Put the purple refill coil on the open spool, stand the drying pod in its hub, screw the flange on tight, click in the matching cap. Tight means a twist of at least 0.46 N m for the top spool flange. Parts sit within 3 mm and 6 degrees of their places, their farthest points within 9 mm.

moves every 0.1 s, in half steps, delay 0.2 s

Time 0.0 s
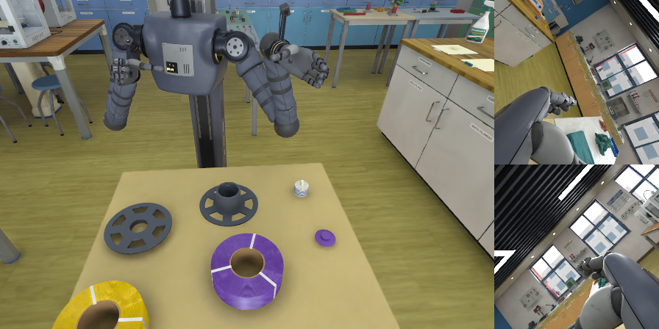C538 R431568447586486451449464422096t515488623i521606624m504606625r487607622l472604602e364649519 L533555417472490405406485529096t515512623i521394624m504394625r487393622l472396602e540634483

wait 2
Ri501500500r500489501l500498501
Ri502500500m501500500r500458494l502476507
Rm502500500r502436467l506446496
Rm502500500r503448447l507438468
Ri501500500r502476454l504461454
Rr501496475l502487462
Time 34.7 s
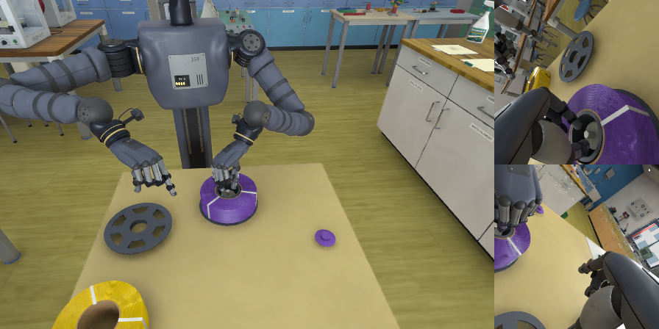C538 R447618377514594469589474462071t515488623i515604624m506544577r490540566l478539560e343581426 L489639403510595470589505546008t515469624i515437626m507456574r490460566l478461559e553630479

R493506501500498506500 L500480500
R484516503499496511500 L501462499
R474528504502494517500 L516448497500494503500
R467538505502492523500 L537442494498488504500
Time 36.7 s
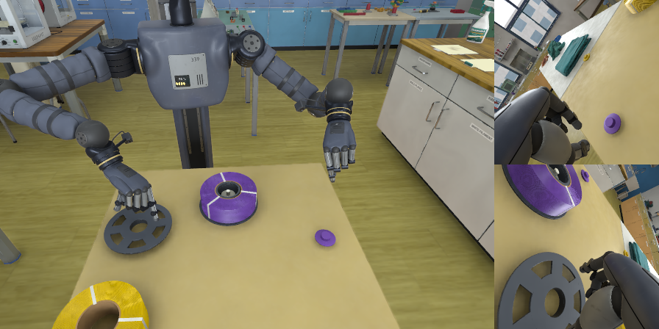C538 R431640379491595469595500470071t515488623i515605624m506543574r490540566l478539560e339583430 L561618392514594469530526592008t515469624i515437626m507456574r490460566l478461559e571619496

hold
hold
hold
R499518496
R496536493
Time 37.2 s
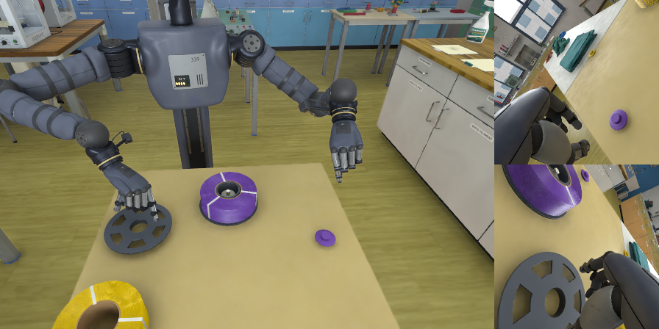C538 R431640379491595469595500470071t515488623i515605624m506543574r490540566l478539560e339583430 L562618392514594469528526592008t515469624i515437626m507456574r490460566l478461559e571619496

R496542493 L500500500
R499538496
R499532499
R499524499
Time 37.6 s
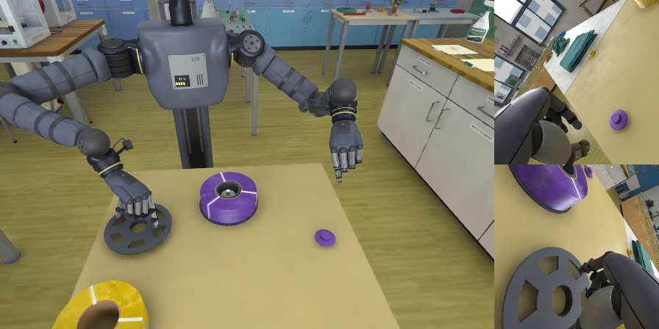C538 R430648378491595469595500470071t515488623i515605624m506543574r490540566l478539560e340586430 L562618392514594469528526592008t515469624i515437626m507456574r490460566l478461559e571619496

R500512500
hold
hold
Rt500504501i500496501
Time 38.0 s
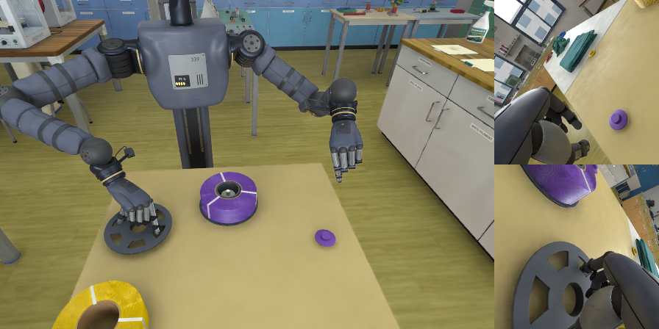C538 R430652378491595470595500470071t515488623i515605624m506543574r490540566l478539560e340588430 L562618392514594469528526592008t515469624i515437626m507456574r490460566l478461559e571619496

Rt500511501i500488501
Rt500515500i500488501
Rt500506502i500498501
Rt500511503i500493503m500500497r500500498l501501498
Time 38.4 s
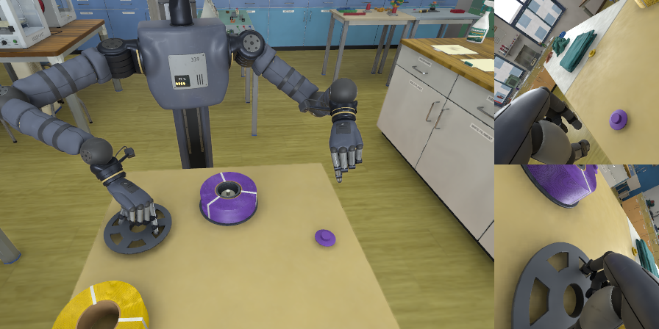C538 R430652378491595469595500470063t515493623i515599625m506543574r490540566l478539560e340588430 L562618392514594469528526592008t515469624i515437626m507456574r490460566l478461559e571619496

Rt500515503i501482504r500500497
Rt501517503i501480504m500500497l501501497
Rt501518503m500500497r500500497
R497502500t501520503i501485503m500500497r500500497l500500498
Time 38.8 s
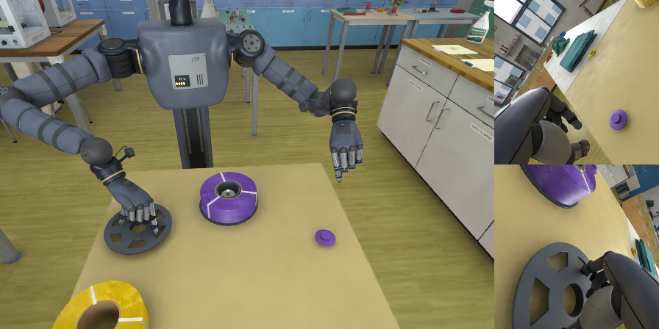C538 R430651378491595469595499470064t515492624i515599626m506543572r490540564l479540557e340588430 L562618392514594469528526592008t515469624i515437626m507456574r490460566l478461559e571619496

R497490500m500500497l500500498
R497474500m501500497r500500497l500500498
R500458500
R501450501m500500497r500501497l500501498
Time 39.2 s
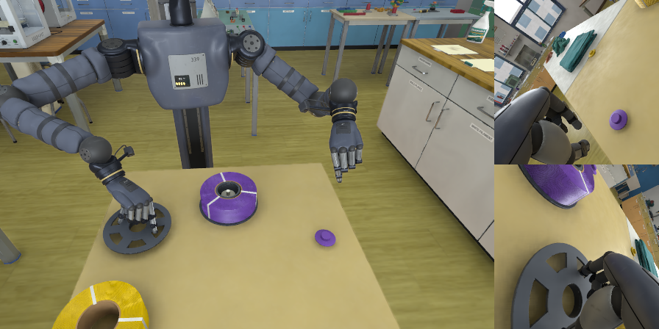C538 R430649378491595469595500470064t515492624i516598626m506544568r490540561l479540555e340587430 L562618392514594469528526592008t515469624i515437626m507456574r490460566l478461559e571619496

R501456501
R500468500m500500497r500501498l500501498
hold
R500496500m500501498r500501498l500501498e503492497
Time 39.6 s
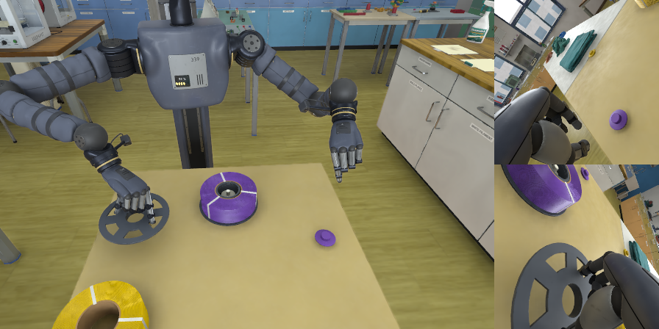C538 R430640378491595469595500470063t515493624i516598626m506544565r490541558l478541553e339583431 L562618392514594469528526592008t515469624i515437626m507456574r490460566l478461559e571619496

hold
hold
R514488506500496500500
R529476512500492500500
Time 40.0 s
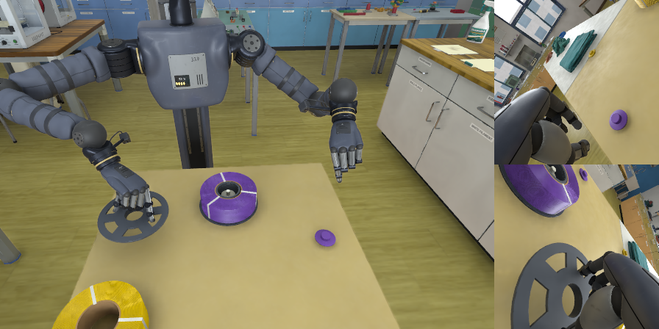C538 R430639378491595469595500470064t515493624i516598626m506545563r490542556l478542551e339582430 L562618392514594469528526592008t515469624i515437626m507456574r490460566l478461559e571619496

R547466520500488500500
R562466528500486500500
R577474535500482500500
R586484539501478499500e552496462
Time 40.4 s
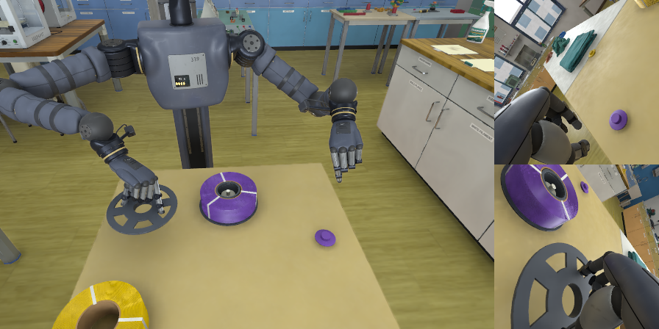C538 R440633382493595469598500478064t515493624i516598626m506545563r490542556l478542551e344581426 L562618392514594469528526592008t515469624i515437626m507456574r490460566l478461559e571619496

R588492539500476497500e557494462
R591498539499478499500
R593500541499478499500
R590500540499478499500
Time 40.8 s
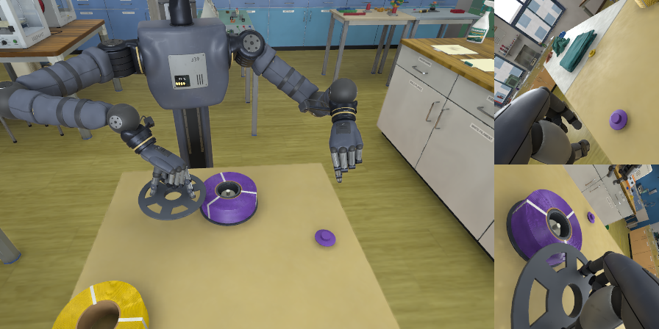C538 R459631390499595468600499495064t515493624i516598626m506545563r490542556l478542551e357581417 L562618392514594469528526592008t515469624i515437626m507456574r490460566l478461559e571619496

R584502537500478500500
R579504534501480499500
R571508531500482497500
R559512527500484497500e549504489
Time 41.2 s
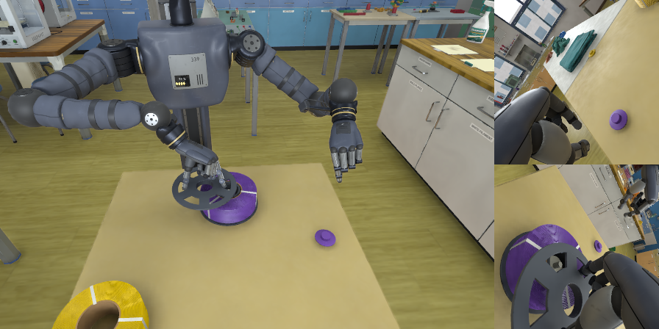C538 R479632398505595468599499512064t515493624i516598626m506545563r490542556l478542551e373582411 L562618392514594469528526592008t515469624i515437626m507456574r490460566l478461559e571619496

R543512521499488499500
R528508513499492499500
R514504506t502520503i499485502r499501500
R504500502
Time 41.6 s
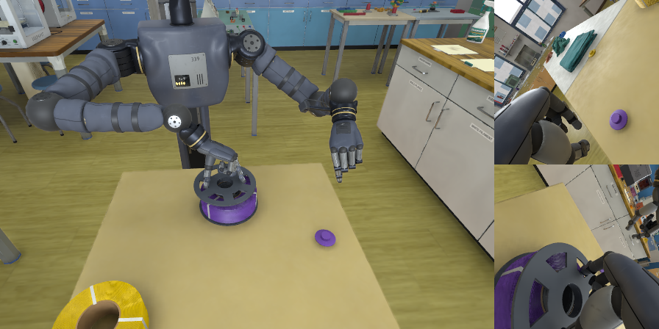C538 R489634403509595469598498521064t515493624i516598626m506545563r490542556l478542551e382584409 L563618392514594469528526592008t515469624i515437626m507456574r490460566l478461559e571619496

hold
hold
R500502500
R500508500t499520503
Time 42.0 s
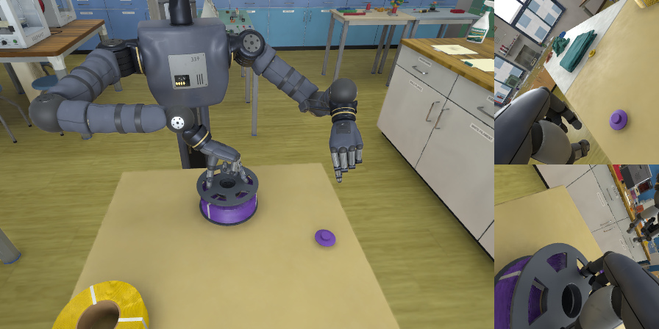C538 R490634403509595469598498521064t517492624i514598626m506545563r490543556l478542551e383584409 L562618392514594469528526592008t515469624i515437626m507456574r490460566l478461559e571619496

R500510500
R500510500
R500510500
R500512500
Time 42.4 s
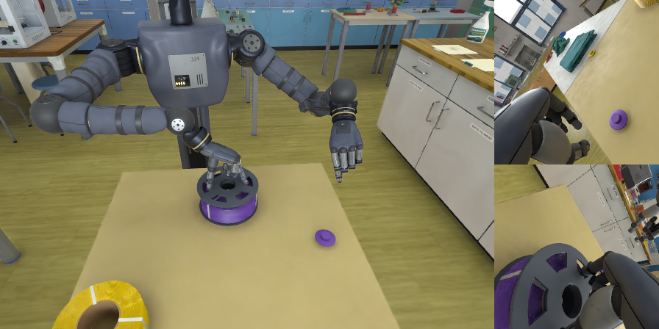C538 R490636403509595469598497521064t516492624i514597626m506545563r489543556l478542551e383585409 L562618392514594469528526592008t515469624i515437626m507456574r490460566l478461559e571619496

R500512500
R499510501t498521503i501487502
R499506501
R500500500
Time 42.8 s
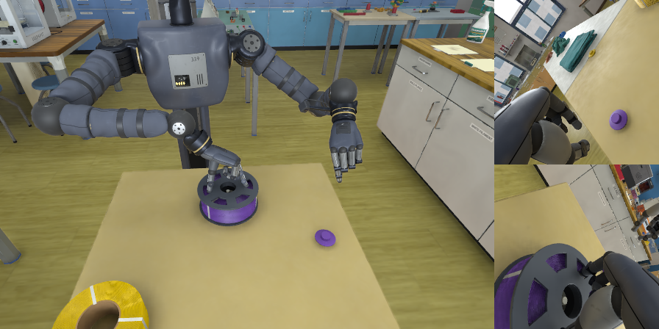C538 R490638403509594469598497521064t516492624i514597626m506545563r489543556l478542551e383586409 L562618392514594469528526592008t515469624i515437626m507456574r490460566l478461559e571619496

R499498499
hold
hold
hold
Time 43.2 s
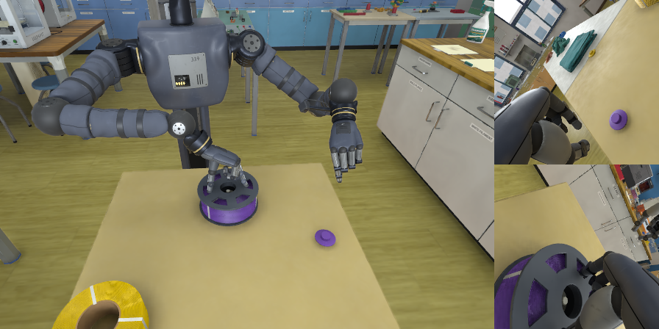C538 R490638403509595469598497521064t515492624i515597626m506545563r489543556l478542551e383586409 L562618392514594469528526592008t515469624i515437626m507456574r490460566l478461559e571619496

hold
Rt500513503i501493502
Rt500502500i500499500
Rt500499500i500501500
Rt500498499i500502499
Rt500497499i500503499
hold
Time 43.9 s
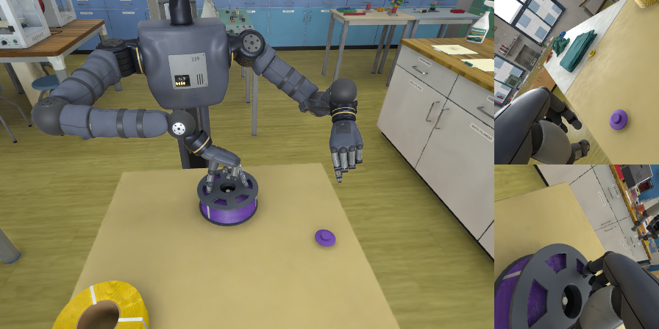C538 R490638403509595469598498521067t515490624i515599626m506545563r489543556l478542551e383586409 L563618392514594469528526592008t515469624i515437626m507456574r490460566l478461559e571619496

hold
Ri499503499
Ri499504499
hold
Ri500503499m500499502r500499502l500499501
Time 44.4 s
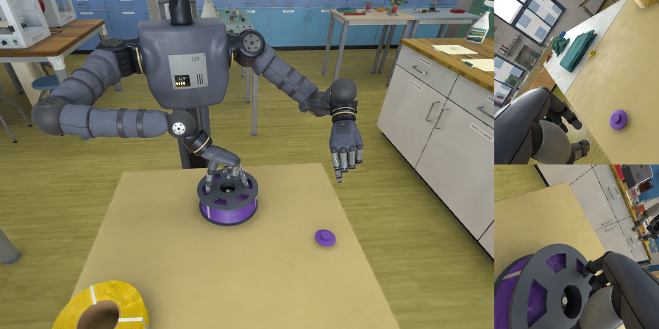C538 R490638403509595469598498521070t515487623i515600626m506545563r489543556l478542551e383586409 L562618392514594469528526592008t515469624i515437626m507456574r490460566l478461559e571619496

Ri501502499m500499506r500500504l500498504
Ri501502499m500498507r500499504l501497504
Ri501503499m500499507r500498507l501499505
Rm500500506
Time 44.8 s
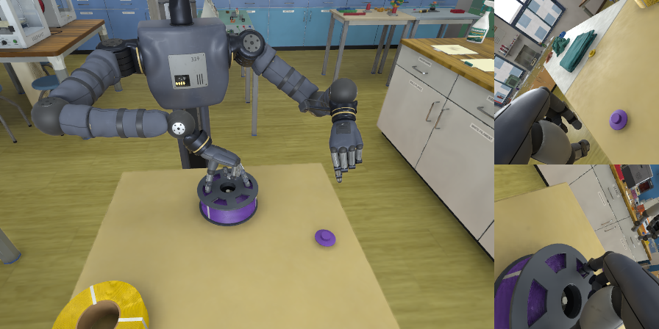C538 R490638403509595469598498521071t515487623i515603624m506543568r490542559l478540554e383586409 L562618392514594469528526592008t515469624i515437626m507456574r490460566l478461559e571619496

Ri500501500m500501504r500499505l500500503
hold
Rl500500502
hold
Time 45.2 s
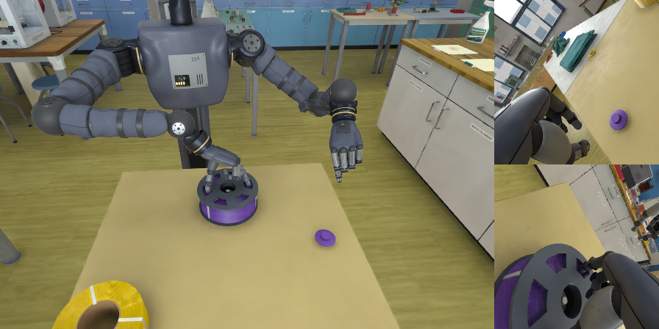C538 R490638403509595469598498521072t515487623i516605624m506543574r490540566l478539558e383586409 L562618392514594469528526592008t515469624i515437626m507456574r490460566l478461559e571619496

Rl501500501
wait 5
R500498500
hold
R500498500
R500496500504500502500
R499490499515500505500
R499486496524500508500
